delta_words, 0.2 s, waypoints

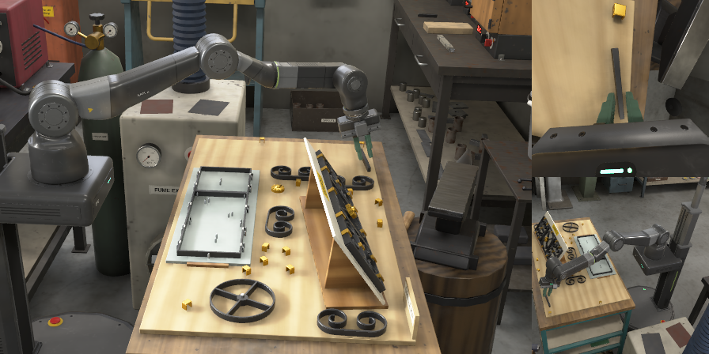R 303 814 1816, 26 97 2, 96 -26 6, 18. Base. Camera 858, 1 44 90, 100 -3 0

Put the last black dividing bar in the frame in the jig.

R right 1 down 9 tipaway 0
